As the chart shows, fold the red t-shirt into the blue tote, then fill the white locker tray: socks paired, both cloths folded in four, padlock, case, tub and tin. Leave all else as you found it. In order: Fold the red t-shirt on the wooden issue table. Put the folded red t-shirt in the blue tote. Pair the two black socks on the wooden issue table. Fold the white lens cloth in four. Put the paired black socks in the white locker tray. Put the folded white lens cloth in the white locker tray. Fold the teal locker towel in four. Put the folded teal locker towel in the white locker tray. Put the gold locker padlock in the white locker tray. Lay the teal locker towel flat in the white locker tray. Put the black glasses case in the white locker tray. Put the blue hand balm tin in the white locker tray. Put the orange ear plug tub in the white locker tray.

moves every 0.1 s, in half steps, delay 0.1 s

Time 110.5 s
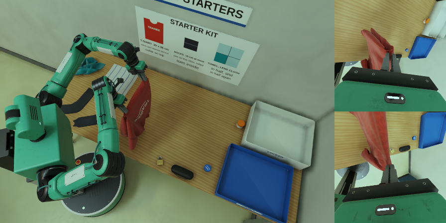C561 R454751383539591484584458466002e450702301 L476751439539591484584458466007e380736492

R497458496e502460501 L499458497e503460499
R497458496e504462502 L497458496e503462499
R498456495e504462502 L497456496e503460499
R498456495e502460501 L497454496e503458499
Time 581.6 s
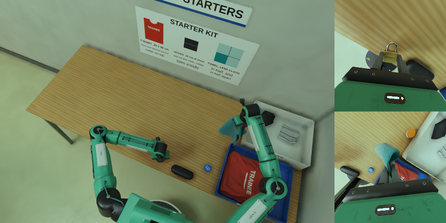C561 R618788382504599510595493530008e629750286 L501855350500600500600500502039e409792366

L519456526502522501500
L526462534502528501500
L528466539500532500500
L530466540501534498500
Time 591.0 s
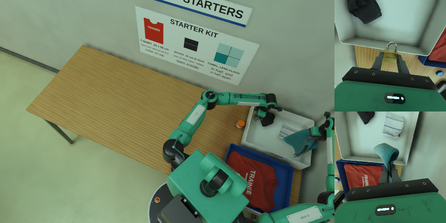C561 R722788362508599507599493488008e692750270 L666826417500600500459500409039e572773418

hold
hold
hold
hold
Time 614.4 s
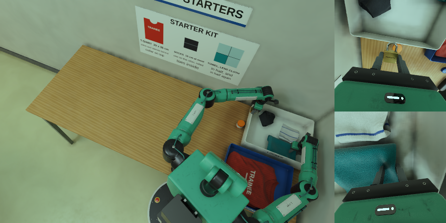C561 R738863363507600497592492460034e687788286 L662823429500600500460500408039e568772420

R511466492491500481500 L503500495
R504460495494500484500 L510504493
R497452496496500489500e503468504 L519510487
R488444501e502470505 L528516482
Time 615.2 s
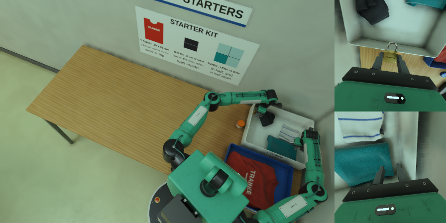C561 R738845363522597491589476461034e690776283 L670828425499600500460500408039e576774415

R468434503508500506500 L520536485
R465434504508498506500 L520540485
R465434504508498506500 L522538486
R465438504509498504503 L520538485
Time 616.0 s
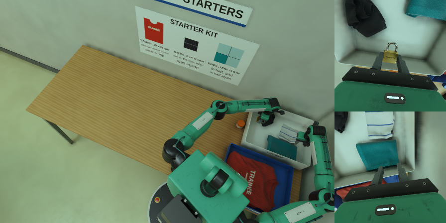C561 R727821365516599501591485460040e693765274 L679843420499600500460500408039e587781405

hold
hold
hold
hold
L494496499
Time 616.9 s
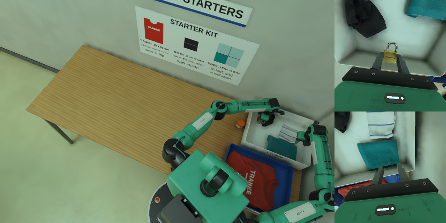C561 R727821365515599501591486461040e693765275 L679843420500600500460500408039e587782405

hold
L496506500
L496516505501500498500
L494532508
L492542512503500499500
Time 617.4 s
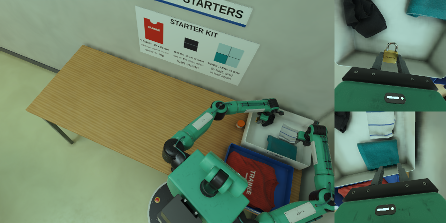C561 R727821365515599501591486461040e693765275 L679846420500600500460500408039e586783405

L492548512503500499500
L495548511504500497500
L495546511
L494542508503500499500
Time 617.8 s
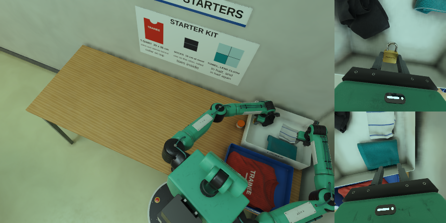C561 R727821365515599501591486461040e693765275 L679856423501600502460502408039e586788404

L493534506
L496524503
L496518500
L496518498e514504484
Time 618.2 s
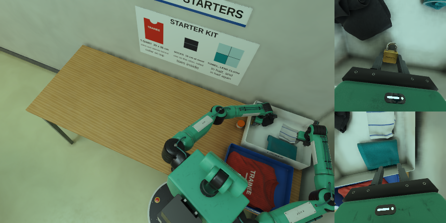C561 R727821365515599501591486461040e693765275 L678864425501600503460503408039e587792402

Re496496509 L496518500e514506484
L497516501
L496512500
L496508500
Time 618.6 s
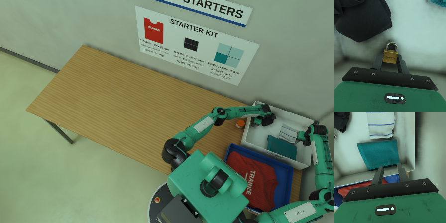C561 R727821365515599501591486461040e693764275 L678868425501600503460503408039e588793400

hold
hold
hold
hold
hold
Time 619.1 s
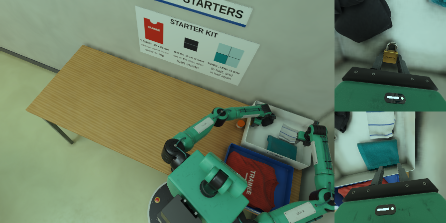C561 R727821365515599501591486461040e693764275 L678868425501600502460502408039e589794399

L496502498503500499510
L496500498503500499505
L496494498501500498503
L494484499
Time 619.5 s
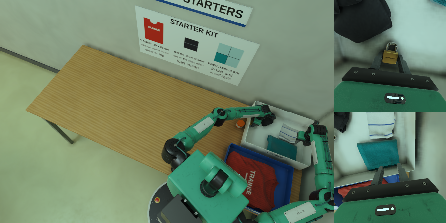C561 R727821365515599501591486461040e693764275 L678869425501600503460503408044e589794400

L494472499500500500506
L496458498
L495446496500500500503
L490440493
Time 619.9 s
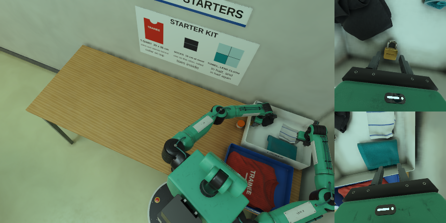C561 R727821365515599501591486461040e693764275 L678862425501600503460503408057e587791402

L482434487498500499508
L473432477497500501500e472468531
L467430471497500501508e473462534
L464430468497500501500e472468531
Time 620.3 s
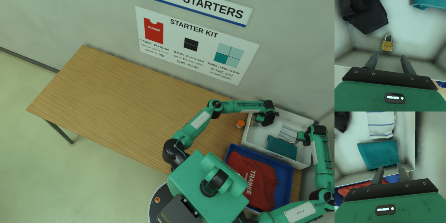C561 R727821365515599501591486461040e693764275 L675849422501600503460503408073e582785409

L464430468496500503509e476474524
L466432469e480474519
L471440473497500501503
L477456478
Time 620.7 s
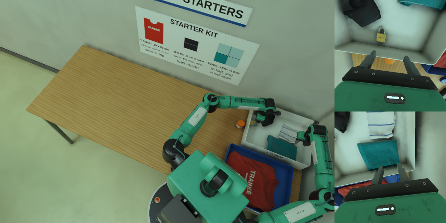C561 R727821365515599501591486461040e693764275 L668835415500600501460501408085e575778416

L484472486497500501500
hold
hold
hold
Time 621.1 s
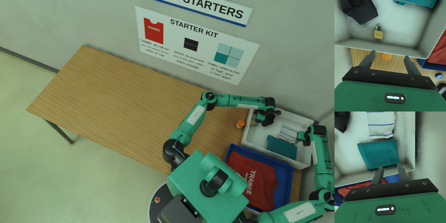C561 R727821365515599501591486461040e693764275 L666830413500600500460500408085e572776418

hold
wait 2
L499500497
hold
L498498499
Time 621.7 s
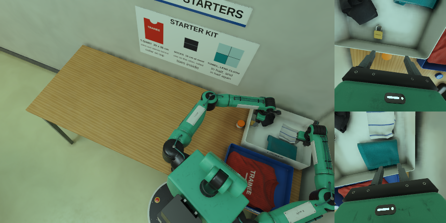C561 R727821365515599501591486461040e693764275 L666831413500600500460500408085e572776418

hold
R499500497500500500503 L496498500
R504510497501500503500 L483496499
R511524496502500505507 L469496496
R521544492505500509500 L444494496
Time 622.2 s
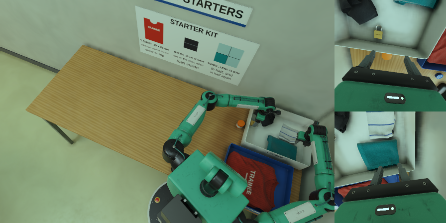C561 R727822365515599501591487461043e693765275 L665831413500600500460500408085e571776419

R528560491507500514506 L427492495
R534570489508500515500 L418490495e435496536
R531570490507500514505 L418490495
R530568488507500514500 L418492495
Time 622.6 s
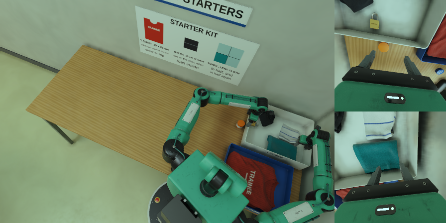C561 R733833363506600505592497460055e693773275 L652829412500600500460500408085e559776426

R527562490506500511500e487536527 L421492494
R516552494503500508500 L426494494
R505538498 L432496495
R499534497502500501500 L435498496
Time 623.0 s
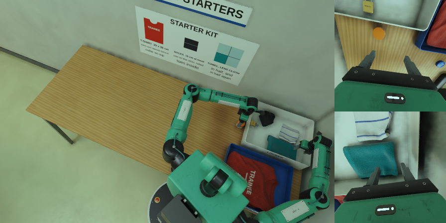C561 R739846362497600508592506460060e692780278 L636828411500600500460500408085e544775431

R499530497 L438498495
R497530496 L438498495
R496528498 L438498495
R498528499 L440498496
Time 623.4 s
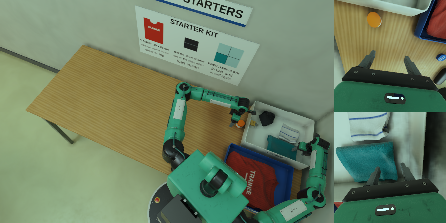C561 R739854361496600509592507460060e691785279 L623828411500600500460500408085e532776434

R499528497 L443498495
R497522496 L456498495
R497514496 L469498495
L484498497
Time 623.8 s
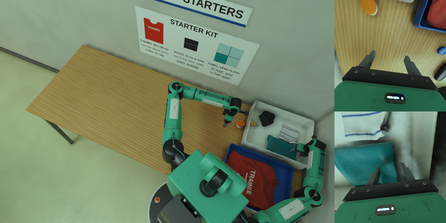C561 R739860362496600509592507461060e690788280 L612828410500600500460500408085e522776435

R499502497
hold
L499498497
hold
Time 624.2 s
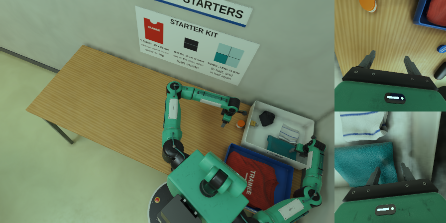C561 R739861362496600509592507461060e689789281 L610828410500600500460500408085e520776435

hold
hold
L501498498
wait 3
R497500496
R496506498
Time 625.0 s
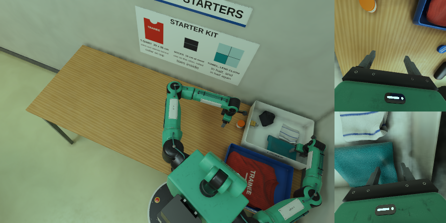C561 R739861362496600509592507461060e690789281 L610828410500600500460500408085e520776435

R494514499
R491518500
R491520500
R494518499
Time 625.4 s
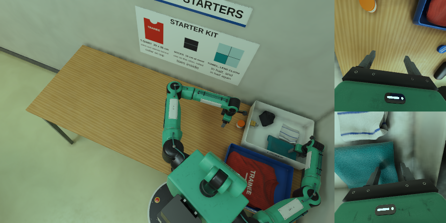C561 R738864362496600509592507461060e689790281 L610828410500600500460500408085e520776435

R495516497
R496512498
R496510498
R496510498
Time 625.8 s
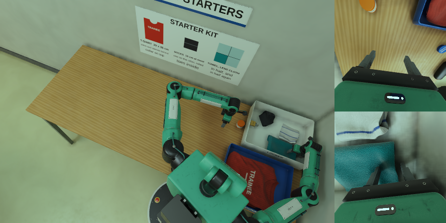C561 R738867362496599509592507460060e688792282 L610828410500600500460500408085e520776435

hold
hold
R494508499498500499495
R491508500500502500488
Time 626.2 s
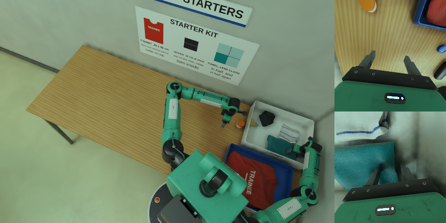C561 R738867362496599510592508461060e688792282 L610828410500600500460500408085e520776435

R488508501
R492508498500500500490
R489508499499500502490
R492508498501500503495
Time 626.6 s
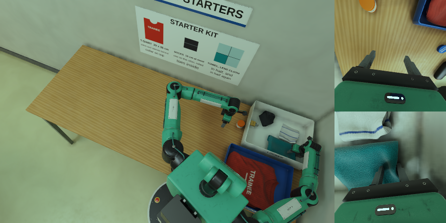C561 R736867363495599510591509460037e688792282 L610828410500600500460500408085e520776435

R489508499501500503500
R489508499501500503492
R488508501501500503500
R491508500500500504495
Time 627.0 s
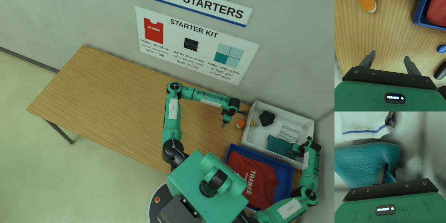C561 R735867364493599511591511460025e688793282 L610828410500600500460500408085e520776435

R489508499502500505500
R489508499502500505492
R489508499503500508500
R489508499504498511493
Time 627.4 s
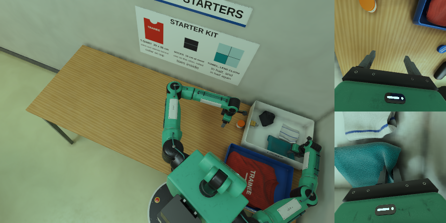C561 R734867364489599513590515460015e688793282 L610828410500600500460500408085e520776435

R487508500505498513500
R487510500506500516495
R489510499505500513495
R490510498504500511500
